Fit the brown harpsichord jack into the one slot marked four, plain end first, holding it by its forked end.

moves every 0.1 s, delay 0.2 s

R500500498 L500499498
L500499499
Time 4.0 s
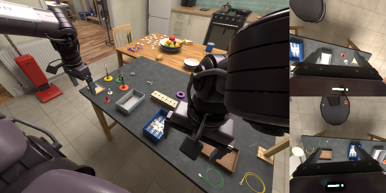C544 R529578288500600500413500550110e578484229 L429594364500600500413500550110e410498293

L498500500501499499500
R501499499 L495503502503498498500
L491505505504497497500e484514499
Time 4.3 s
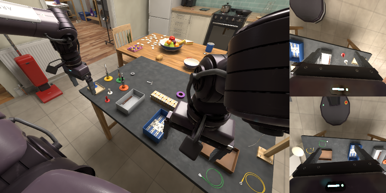C544 R529578288500600500413500550110e578484230 L429594364500600500413500550110e409499293

L488508507505496496500e478521499
L487513509506496495500e476526498
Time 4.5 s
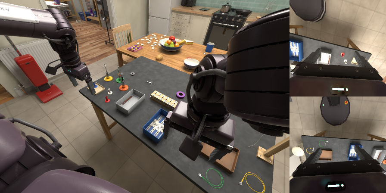C544 R529578288500600500413500550110e578484230 L427595365502600502412501548110e406502293

R500500498 L489518510506495495500e475532499
L494522511506495495500e476537501
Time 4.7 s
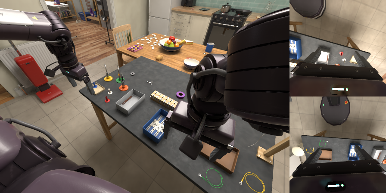C544 R529578288500600500413500550110e578484230 L424598367506600507411502545110e400507292

L500526512506497494500e478542504
L507530513506498494500e481547507
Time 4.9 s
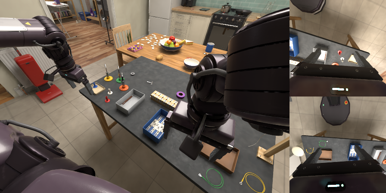C544 R529578288500600500413500550110e579484230 L422602370509599511409504542110e395515292

L515532514506499495500e487549511
L525532515505501496500e493549515
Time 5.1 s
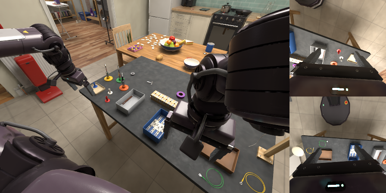C544 R529578288500600500413500550110e579484229 L422609373514598516409507540110e390525293

L534529516504503497500e500546520
L540524516505504498500e507542524
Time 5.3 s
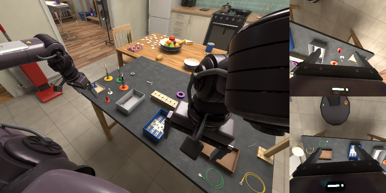C544 R529578288500600500413500550110e579484229 L427616377518596520409508540110e389536296

L544519516505505499500
L547512515505507500500
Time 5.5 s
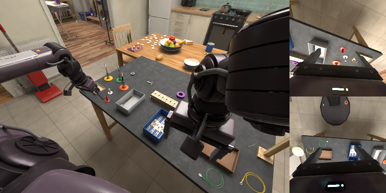C544 R529578288500600500413500550110e579484229 L435623381520595522410509543110e390545300

L546508513505507501500e518527525
L542502512505507502500e519519522
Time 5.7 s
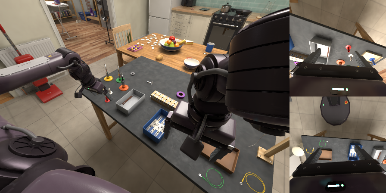C544 R529578288500600500413500550110e579484229 L445627385522595524412508547110e393553306

L536498510505506502500e518514519
L529499506504505502500e515510515
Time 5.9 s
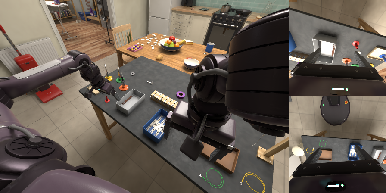C544 R529578288500600500413500550110e578484229 L455629388522594527415505553110e397557311

L520497504503503501500
L511497502502502500500
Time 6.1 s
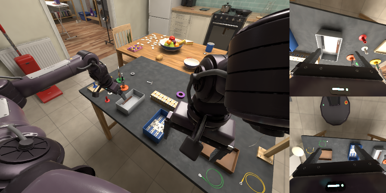C544 R529578288500600500413500550110e578484229 L462629390522593528418502557110e400560314

L504498500501501500500
hold
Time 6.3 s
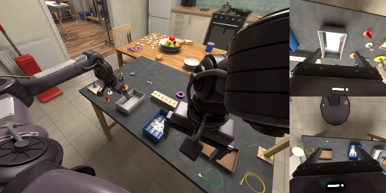C544 R529578288500600500413500550110e578484229 L466628391522593530419501558110e402560315

hold
hold
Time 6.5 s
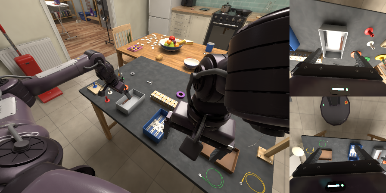C544 R529578288500600500413500550110e578484229 L466628391522593530419500559110e402560315

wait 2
L501498497
hold
L500499498
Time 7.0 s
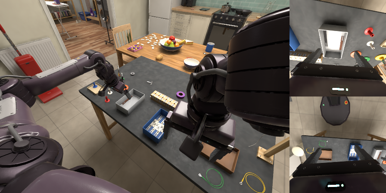C544 R529578288500600500413500550110e578484229 L467628391522593530419500559110e402560315

hold
hold
L500507498500500500460
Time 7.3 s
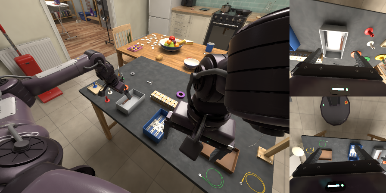C544 R529578288500600500413500550110e578484229 L466628391522593530419500559110e402560315

L500514498500500500460
L500515498500500500460
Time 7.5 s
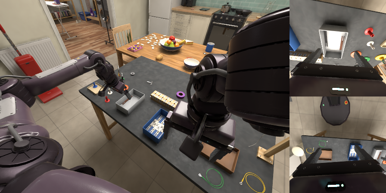C544 R529578288500600500413500550110e578484229 L466630391522593530419500559110e402560315

L501513499
L501509499501500500460
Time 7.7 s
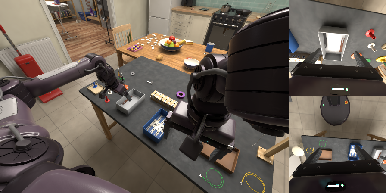C544 R529578288500600500413500550110e578484229 L466633391522593530419500559104e402561315

L500504498501500500460
L500501498500500500460
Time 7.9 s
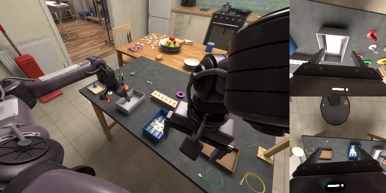C544 R529578288500600500413500550110e578484229 L466635391522593530419500559068e402562315

L501500498500500500461
L501499499
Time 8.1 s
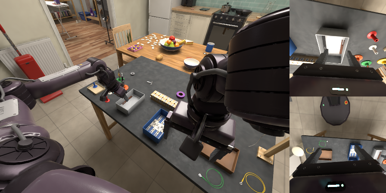C544 R529578288500600500413500550110e578484229 L466636391522593530419500559047e402562315

hold
hold
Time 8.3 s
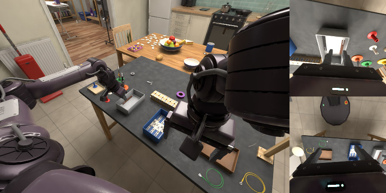C544 R529578288500600500413500550110e578484229 L466636391522593530419500559022e402562315

hold
L506509505
L511519512500501500500
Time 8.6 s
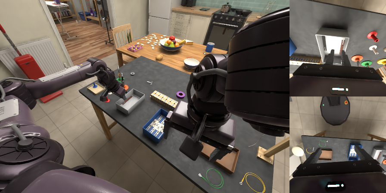C544 R529578288500600500413500550110e578484229 L466636391522593530419500559022e402562315

L513528517
L513530519
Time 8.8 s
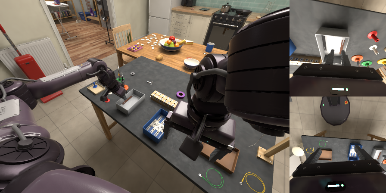C544 R529578288500600500413500550110e578484230 L468639393522593530419500559022e405565318

L509525513
L503516506
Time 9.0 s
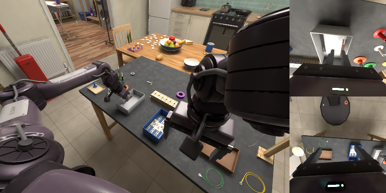C544 R529578288500600500413500550110e578484229 L471646397522593530420500560022e410569320

L500508502
L500504500
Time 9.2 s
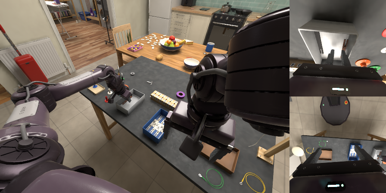C544 R529578288500600500413500550110e578484229 L472651400522593530420500559022e412571321

L501502500
L502502499
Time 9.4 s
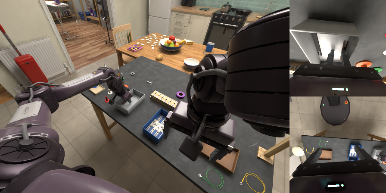C544 R529578288500600500413500550110e578484229 L472652400522593530420500560022e413571321

L503501499
L505501498
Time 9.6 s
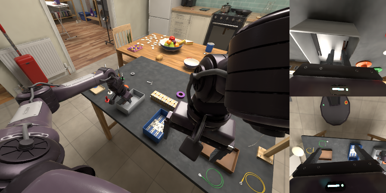C544 R529578288500600500413500550110e578484230 L473653401522593530420500559022e413572322

L506501498
L506501497
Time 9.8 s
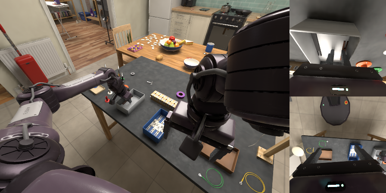C544 R529578288500600500413500550110e578484230 L473653401522593530420500559022e414572322

L506501497
L506501497
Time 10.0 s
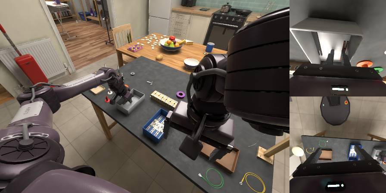C544 R529578288500600500413500550110e578484230 L474653401522593530420500559022e414572322

L506501497
L506501497
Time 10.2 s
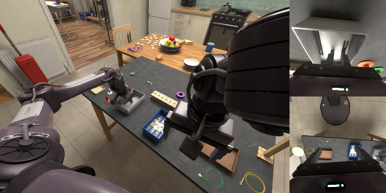C544 R529578288500600500413500550110e578484230 L475653400522593531420500559022e414572322

L506501497
L506501497
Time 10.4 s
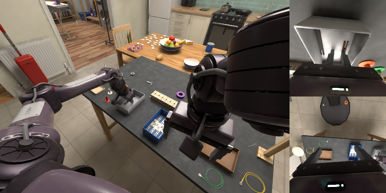C544 R529578288500600500413500550110e578484230 L476653400522593531419500559022e415572323

L506501497
L506501497
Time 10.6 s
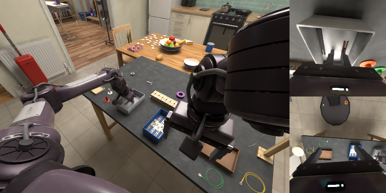C544 R529578288500600500413500550110e578484230 L477653400522593531419500559022e415573323

L504498497
L499496497
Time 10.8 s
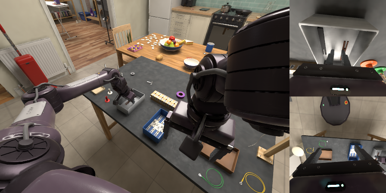C544 R529578288500600500413500550110e578484230 L479653400522593531420500559022e416573323

L489495497
L481496496
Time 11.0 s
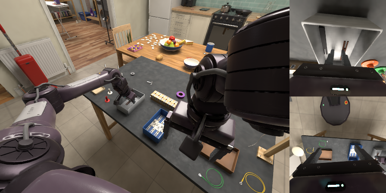C544 R529578288500600500413500550110e578484229 L479652399522593530420500560022e415573323

L483497496
L490498497
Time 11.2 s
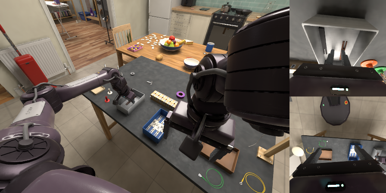C544 R529578288500600500413500550110e578484229 L476652399522593530420500559022e412571321

hold
hold
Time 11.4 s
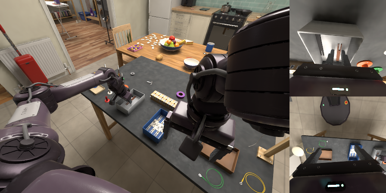C544 R529578288500600500413500550110e578484229 L473651398522593530420500559022e411571320

L500499499
hold
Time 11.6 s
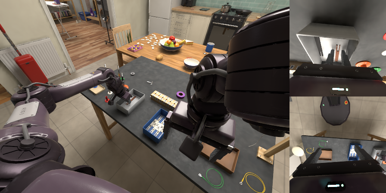C544 R529578288500600500413500550110e578484229 L472651398522593530420500559022e411571320

hold
hold
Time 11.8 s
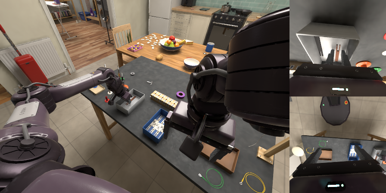C544 R529578288500600500413500550110e578484229 L472651398522593530420500559022e411571320

L500500499504500497500
L501500499509500494500
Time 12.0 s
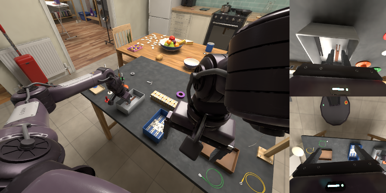C544 R529578288500600500413500550110e578484229 L472651398522593530420500559022e411571320

L500500498510500493500
L500501498510500493500
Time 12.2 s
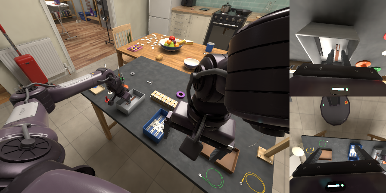C544 R529578288500600500413500550110e578484229 L472652398525591534420500559022e407570317

L501502499506500495500
L501502499
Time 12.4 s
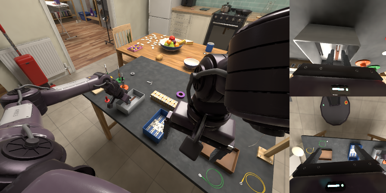C544 R529578288500600500413500550110e578484229 L472652398530586541419500559022e404569315

hold
hold
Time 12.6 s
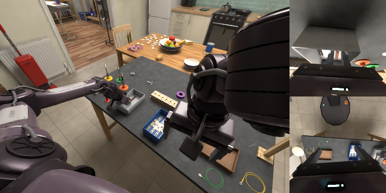C544 R529578288500600500413500550110e579484229 L472653398532584544419500559022e403569314

L500499498500500500485
hold
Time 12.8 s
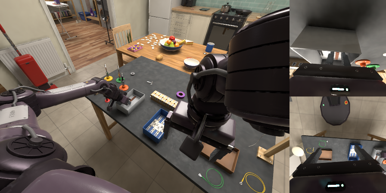C544 R529578288500600500413500550110e578484229 L472653398532584544420500559022e403569314

hold
hold
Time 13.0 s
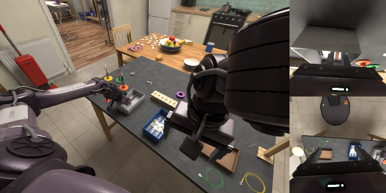C544 R529578288500600500413500550110e578484229 L472653398532584544419500559022e403569314

hold
hold
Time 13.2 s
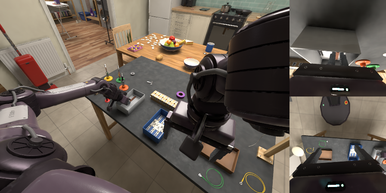C544 R529578288500600500413500550110e578484229 L472653398532584543419500559012e403569314

L500498498
L498491496
L496483492
L491477487501501501500
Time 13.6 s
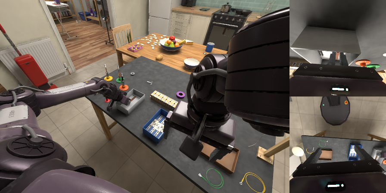C544 R529578288500600500413500550110e578484229 L472653398532584543420500559012e402568314

L488475484500502503500
L488480488499506508500
